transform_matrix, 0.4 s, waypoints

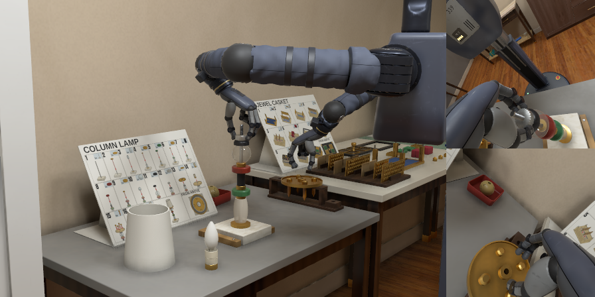R 450 -296 131, 0 0 -100, 99 -15 0, 43, tips 15 18 125, 24 76 125, 6 76 125, -10 40 66, -21 39 60. L 484 120 296, -1 -1 -100, 99 15 -1, 25, tips 18 -27 124, 24 -67 125, 6 -66 125, -10 -43 56, -22 -42 51. Base. Camera -208 1562 560, 45 -87 -19, -89 -46 0
right matrix: 0.153 0.988 0.002 0.450 0.988 -0.153 0.000 -0.296 0.000 0.002 -1.000 0.131; gripper: 0.043; thumb: 0.015 0.018 0.125; index: 0.024 0.076 0.125; middle: 0.006 0.076 0.125; ring: -0.010 0.040 0.066; little: -0.021 0.039 0.060
left matrix: -0.155 0.988 -0.005 0.484 0.988 0.155 -0.006 0.120 -0.005 -0.006 -1.000 0.296; gripper: 0.025; thumb: 0.018 -0.027 0.124; index: 0.024 -0.067 0.125; middle: 0.006 -0.066 0.125; ring: -0.010 -0.043 0.056; little: -0.022 -0.042 0.051
base: 0.000 0.000 0.000

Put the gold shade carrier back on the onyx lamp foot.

right matrix: 0.153 0.988 0.002 0.449 0.988 -0.153 -0.001 -0.296 0.000 0.002 -1.000 0.132; gripper: 0.044; index: 0.024 0.077 0.125
left matrix: 0.277 0.961 -0.005 0.484 0.961 -0.277 0.004 0.121 0.002 -0.006 -1.000 0.296; gripper: 0.010; thumb: 0.015 -0.045 0.119; index: 0.022 -0.056 0.122; middle: 0.007 -0.060 0.123; ring: -0.010 -0.044 0.056; little: -0.022 -0.042 0.050
